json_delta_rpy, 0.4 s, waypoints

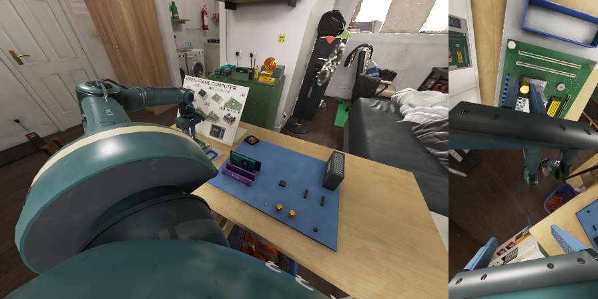R 328 -269 295, 1 1 -100, 0 100 1, 110. L 268 674 64, -2 0 -100, -95 -31 2, 21. Base. Head 57 40. Camera 75 71 498, 42 64 -64, 84 -54 0

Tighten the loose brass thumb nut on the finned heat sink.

{"right": {"position": {"x": 0.7, "y": 0.4, "z": -0.1}, "rotation": {"roll": -0.4, "pitch": 0.6, "yaw": 0.1}}, "left": {"position": {"x": -3.7, "y": -15.2, "z": 0.3}, "rotation": {"roll": 0.3, "pitch": -0.5, "yaw": -0.3}}, "base": {"forward": 0.4, "left": 0.3, "turn_left": -0.1}}
